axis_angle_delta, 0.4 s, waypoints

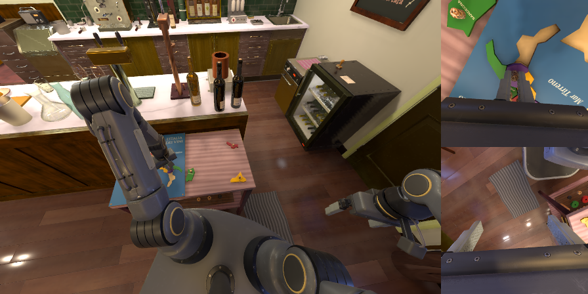R 236 -330 287, 0 0 -100, 0 100 0, 110. L 335 401 39, 0 0 -100, -81 58 0, 10. Base. Camera 42 21 766, 56 16 -81, 28 -96 0

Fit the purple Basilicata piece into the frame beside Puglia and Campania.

right position: 0.0 0.0 0.0
left position: -0.1 0.0 -0.4; rotation: 0.19 -0.64 -0.75 0.7; gripper: 2.5
base: 0.0 0.0 0.0
